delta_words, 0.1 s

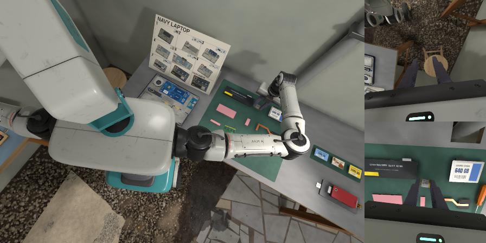R 451 884 401, 0 100 0, 82 0 -57, 29. L -539 725 480, 0 100 0, -99 0 11, 42. Base. Camera 940, 3 95 32, 100 -3 0

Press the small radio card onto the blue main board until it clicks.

R left 52 up 8 away 8 ccw 1 close 9 L right 0
